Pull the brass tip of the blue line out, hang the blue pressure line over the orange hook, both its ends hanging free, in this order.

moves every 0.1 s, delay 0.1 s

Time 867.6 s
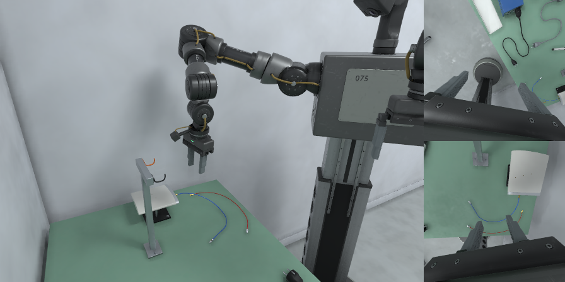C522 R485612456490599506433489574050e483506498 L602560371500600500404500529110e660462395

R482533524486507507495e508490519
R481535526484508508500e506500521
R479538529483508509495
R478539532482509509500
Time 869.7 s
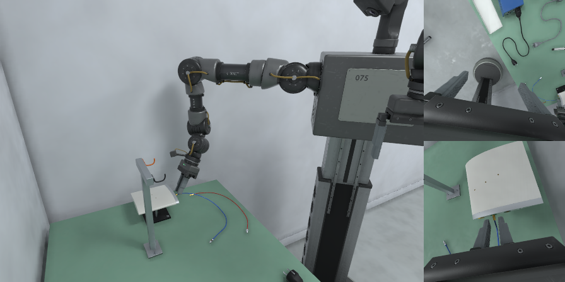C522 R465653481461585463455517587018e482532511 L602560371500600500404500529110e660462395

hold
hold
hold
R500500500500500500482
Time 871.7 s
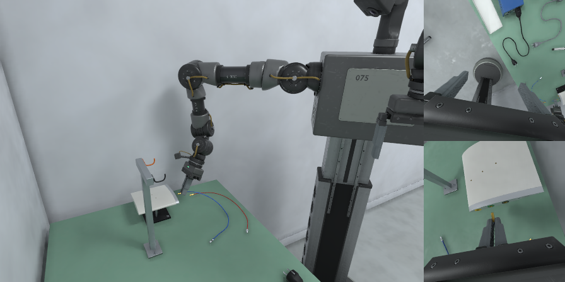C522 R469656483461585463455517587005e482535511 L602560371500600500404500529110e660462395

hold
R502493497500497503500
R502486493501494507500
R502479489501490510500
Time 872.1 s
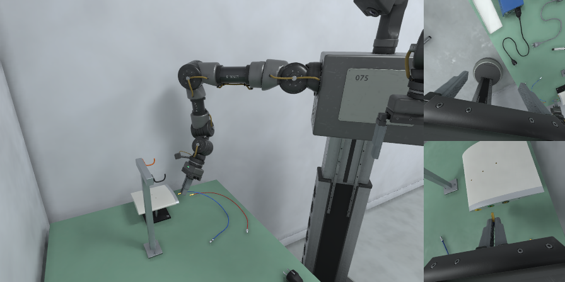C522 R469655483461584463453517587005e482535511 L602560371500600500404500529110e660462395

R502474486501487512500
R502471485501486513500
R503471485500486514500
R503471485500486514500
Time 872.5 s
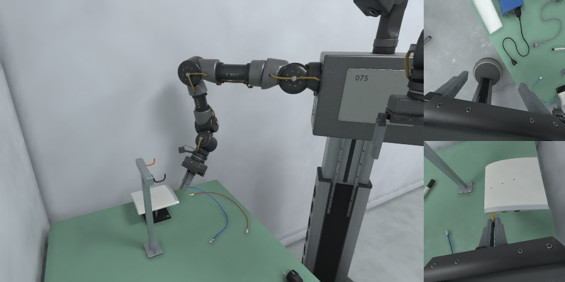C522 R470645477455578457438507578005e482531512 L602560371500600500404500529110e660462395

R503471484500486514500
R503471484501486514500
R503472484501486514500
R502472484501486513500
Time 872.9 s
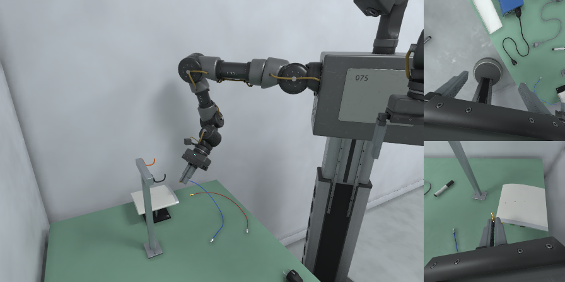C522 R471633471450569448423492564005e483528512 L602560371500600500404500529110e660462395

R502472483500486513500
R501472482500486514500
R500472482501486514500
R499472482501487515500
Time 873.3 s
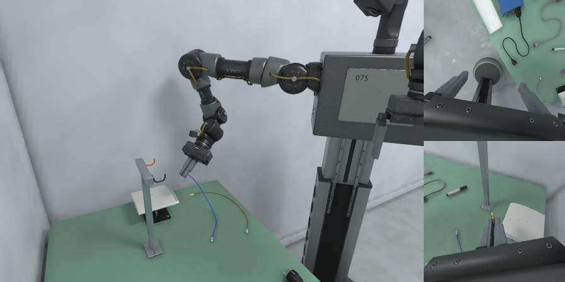C522 R472621464449559438415474546005e483524513 L602560371500600500404500529110e660462395

R499472481502489516500
R498472481503491517500
R496472481503492517500e504495506
R496473481503493517500e505497510
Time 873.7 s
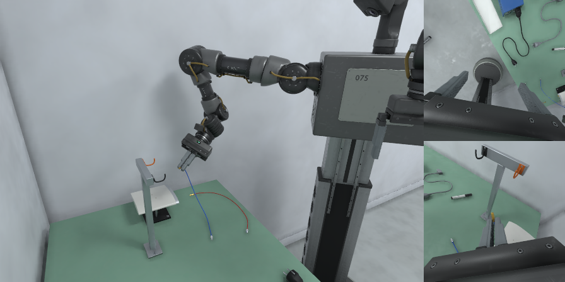C522 R472611457447551432416456533005e484521513 L602560371500600500404500529110e660462395

R495473480502493517500e505498511
R495474479503492518500e504499509
R494474479503492518500
R494473479503492517500
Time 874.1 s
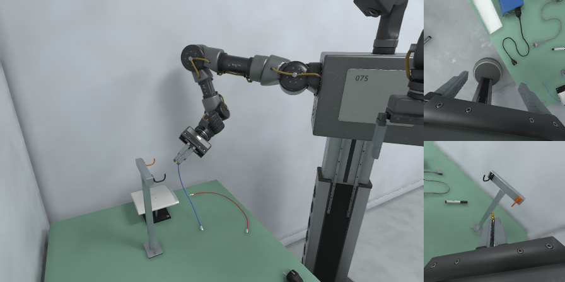C522 R470600449443540428427435522005e486520517 L602560371500600500404500529110e660462395

R494473479503492517500
R495474479503492517500
R495475480502493517500
R495479484502494514500
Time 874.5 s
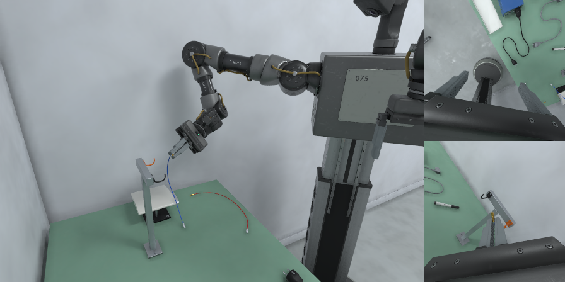C522 R467589440443529423443419511005e487517518 L602560371500600500404500529110e660462395

R497486489501496510500
R499492494501498505500
R500497497500499502500
hold
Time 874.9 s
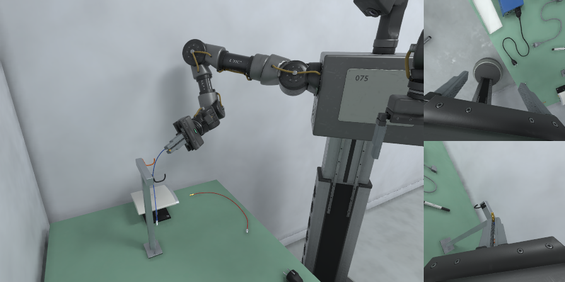C522 R466583435444522420456411506005e487517519 L602560371500600500404500529110e660462395

hold
hold
hold
hold
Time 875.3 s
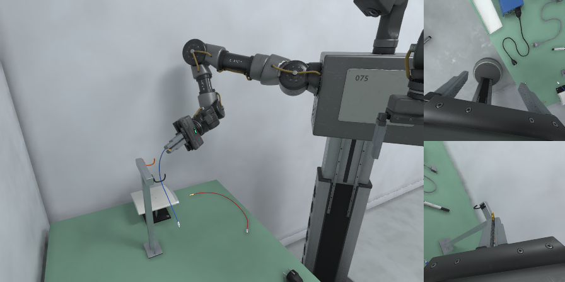C522 R466583434444522420456410506005e487517519 L602560371500600500404500529110e660462395

hold
hold
hold
hold
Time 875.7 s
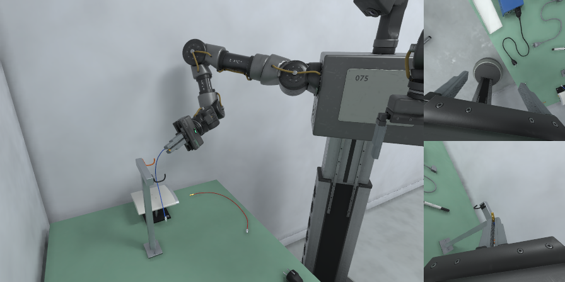C522 R466583434444522420456410506005e487517519 L602560371500600500404500529110e660462395

hold
hold
hold
hold
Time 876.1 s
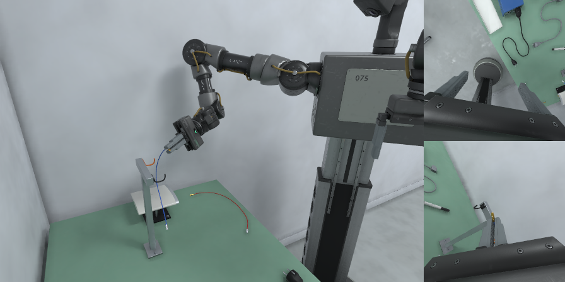C522 R466583434444522420456410506005e487517519 L602560371500600500404500529110e660462395

hold
hold
hold
hold
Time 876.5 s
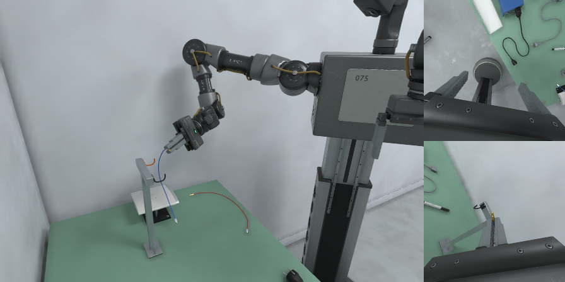C522 R466583434444522420456410506005e487517519 L602560371500600500404500529110e660462395

hold
hold
hold
hold
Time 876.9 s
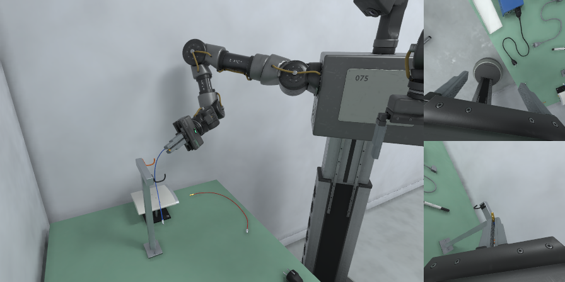C522 R466583434444522420456410506005e487517519 L602560371500600500404500529110e660462395

hold
hold
hold
hold
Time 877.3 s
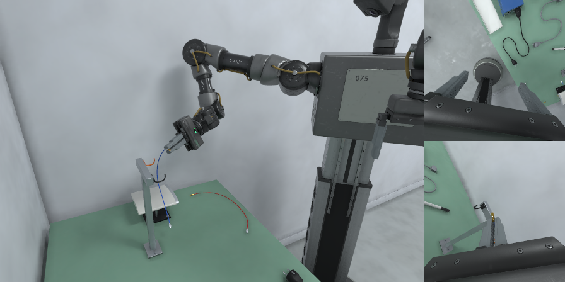C522 R466583434444522420456410506005e487517519 L602560371500600500404500529110e660462395

hold
hold
R494501496502500503500
R487502492504500506500
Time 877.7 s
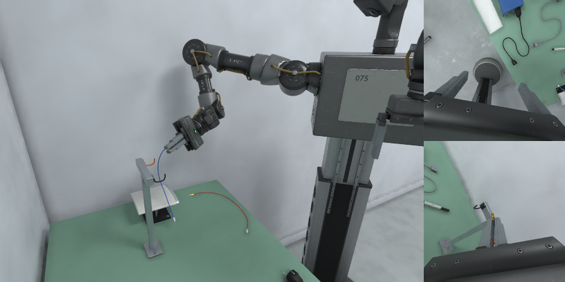C522 R466583434444522420456410506005e487517519 L602560371500600500404500529110e660462395

R481503488506501509500
R479505487507501510500
R484511489507501510500
R490516493507501509500
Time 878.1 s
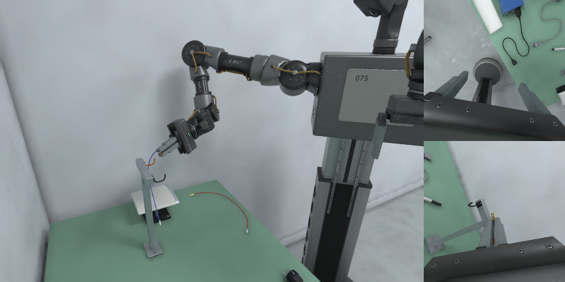C522 R459584430441521422466406500005e486519517 L602560371500600500404500529110e660462395

R496521496506501509500
R499524498505501508500
R501526499505500508500
R502526498506500508500
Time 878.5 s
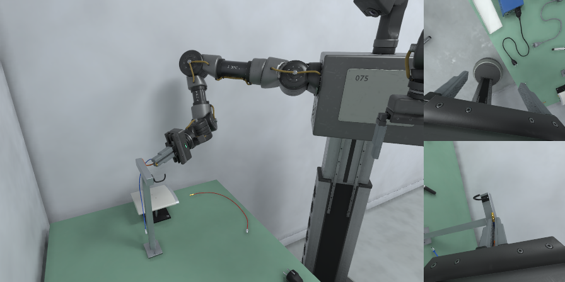C522 R456592428438520424478403492005e483529513 L602560371500600500404500529110e660462395

R503525496509499508500
R504524494513497508500
R505523493517496509500
R506523493518496509500
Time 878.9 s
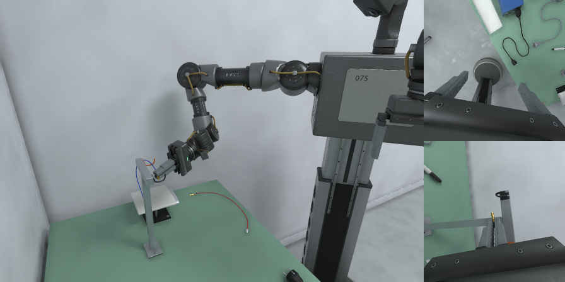C522 R457602426437522425490403479005e482538509 L602560371500600500404500529110e660462395

R506523493518495508500
R505524493518495508500
R504525493517495508500
R504527493515496507500
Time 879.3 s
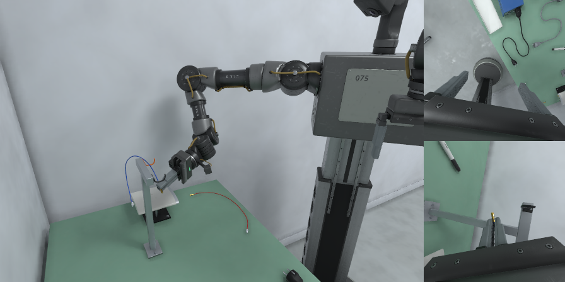C522 R459612424439533428504411455004e481541507 L602560371500600500404500529110e660462395

R503530494514496507500
R503534495514496507500
R502535495514496507500
R502534495513497506500
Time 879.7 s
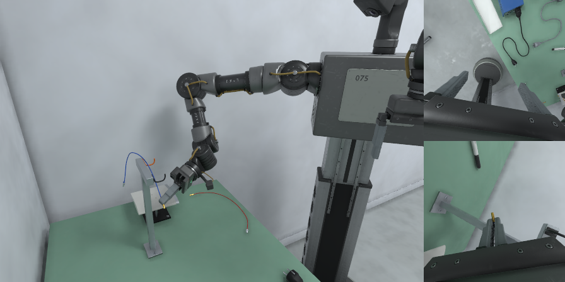C522 R460624421439541432517423438004e481548503 L602560371500600500404500529110e660462395

R501528496511498505500
R501520498508498503500
R501510499504499502500
hold
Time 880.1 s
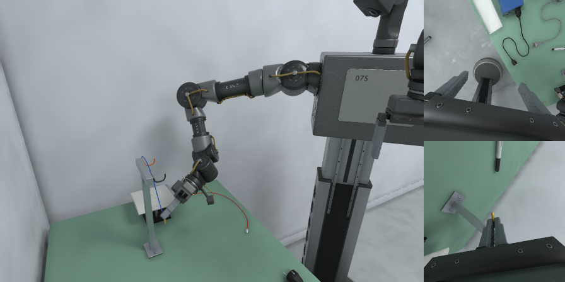C522 R461637419438547437525436428004e482556499 L602560371500600500404500529110e660462395

hold
hold
hold
hold
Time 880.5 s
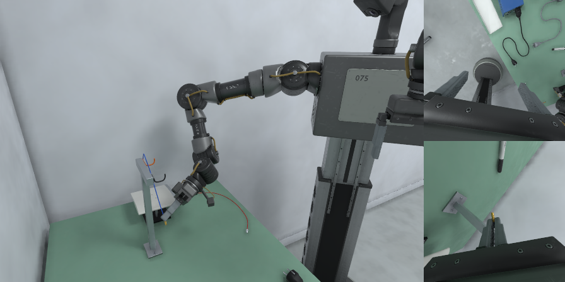C522 R461637419438547437526436428004e482556499 L602560371500600500404500529110e660462395

hold
hold
hold
hold
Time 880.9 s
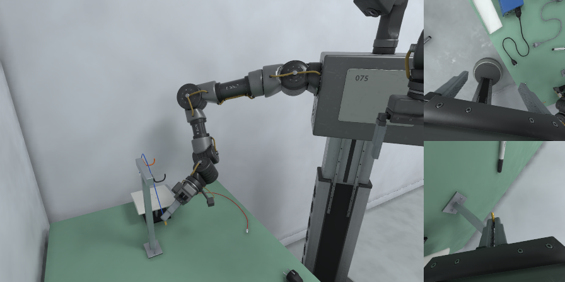C522 R461637419438547437526436428004e482556499 L602560371500600500404500529110e660462395

hold
hold
hold
hold
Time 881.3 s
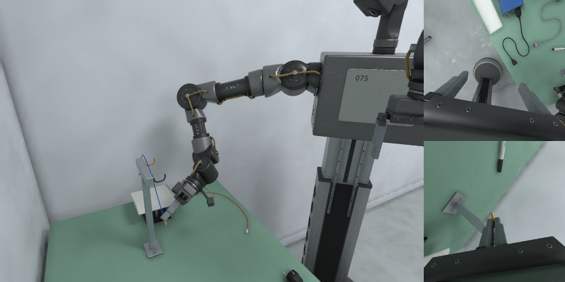C522 R461637419438547437526436428004e482556499 L602560371500600500404500529110e660462395

hold
hold
hold
hold
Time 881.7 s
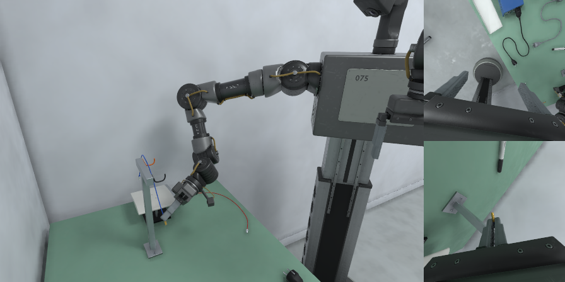C522 R461637419438547437526436428004e482556499 L602560371500600500404500529110e660462395

hold
hold
hold
hold
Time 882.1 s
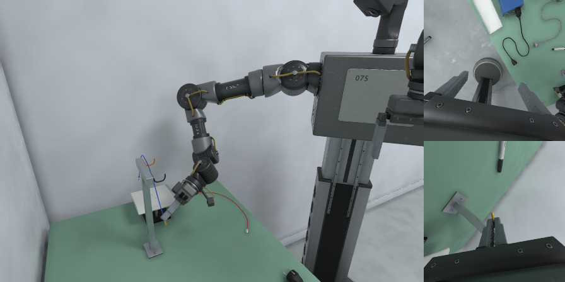C522 R461637419438547437526436428004e482556499 L602560371500600500404500529110e660462395

hold
hold
hold
hold
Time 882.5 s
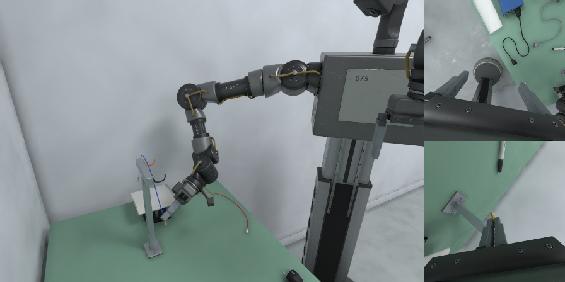C522 R461637419438547437526436428004e482556499 L602560371500600500404500529110e660462395

hold
hold
hold
hold
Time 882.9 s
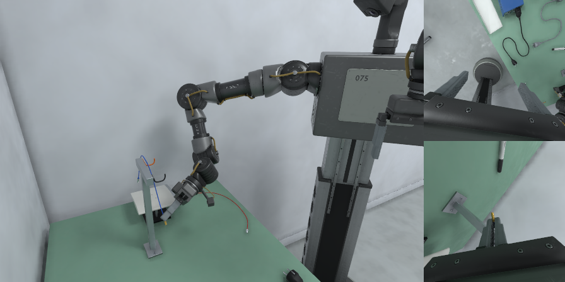C522 R461637419438547437526436428004e482556499 L602560371500600500404500529110e660462395

hold
hold
hold
hold
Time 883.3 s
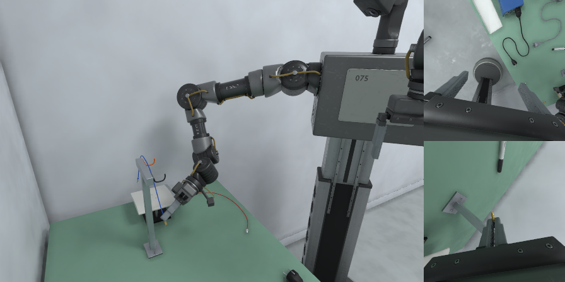C522 R461637419438547437526436428004e482556499 L602560371500600500404500529110e660462395

hold
R500500500501500500540
hold
R500499500500500500500
hold
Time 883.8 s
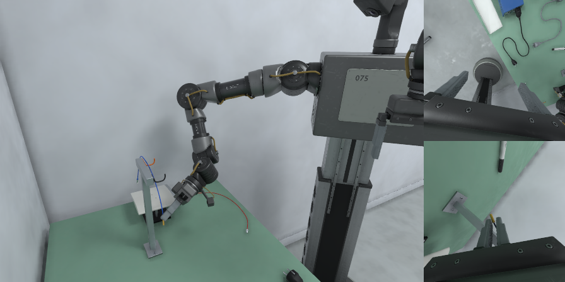C522 R461637419438547437526437427017e482556499 L602560371500600500404500529110e660462395

hold
hold
hold
R504499503
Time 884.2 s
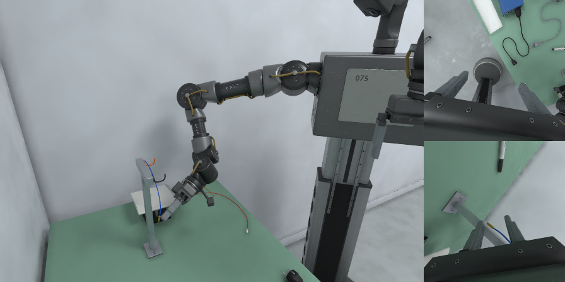C522 R461637419438547437526436427044e482556499 L602560371500600500404500529110e660462395

R510497507
R517495511
R521494514
R527494517502500496500
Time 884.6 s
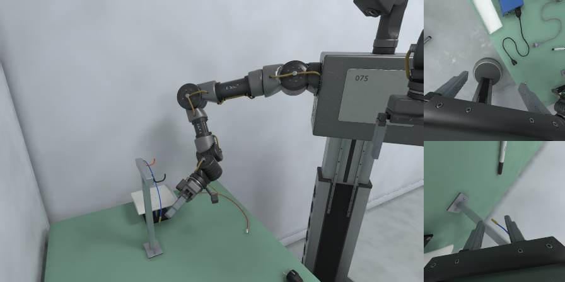C522 R465636422438547437526436427044e482556500 L602560371500600500404500529110e660462395

R532494518505500491500
R536493519506500487500
R537493519507500486500
R532494517506500488500
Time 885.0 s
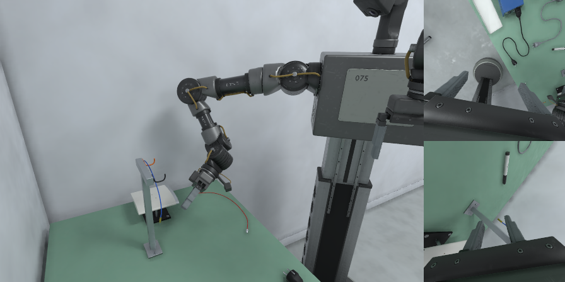C522 R481633431446561442516439422044e481548505 L602560371500600500404500529110e660462395

R524495512505500491500
R514498507503500494500
hold
hold
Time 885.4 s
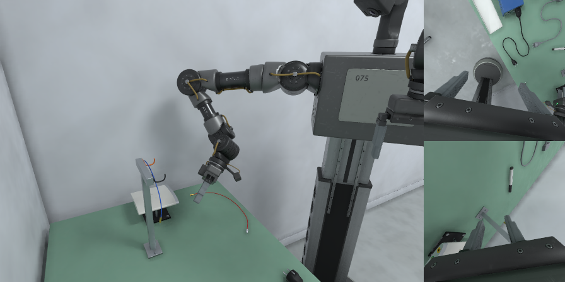C522 R487631435452568445510442419044e481543507 L602560371500600500404500529110e660462395

R500500500
hold
hold
hold
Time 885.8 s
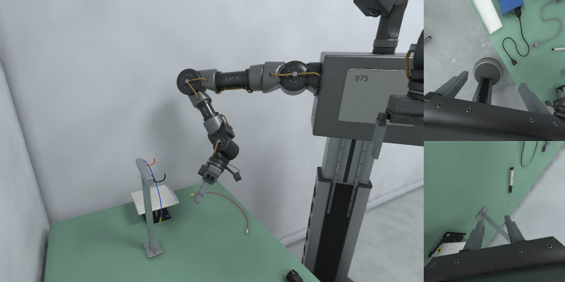C522 R487631435452568445510442419044e481543507 L602560371500600500404500529110e660462395

hold
hold
hold
hold
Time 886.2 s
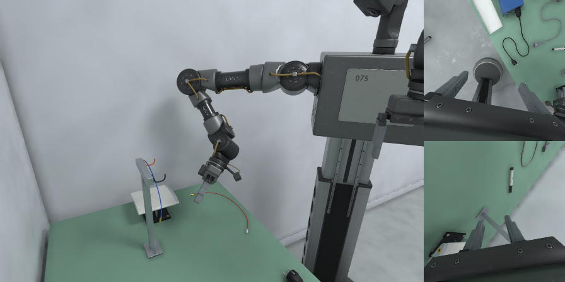C522 R487631435452568445510442419044e481543507 L602560371500600500404500529110e660462395

done
